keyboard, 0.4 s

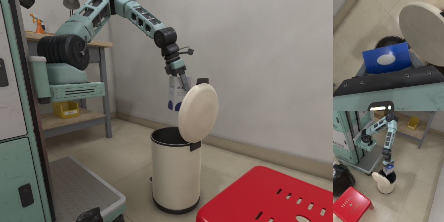R 72 73 799, 34 94 10, 31 0 -95, 82. Camera 647, 0 23 97, 100 1 0

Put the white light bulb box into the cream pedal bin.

> a5 f96 w4 k1 q4 j2 x4
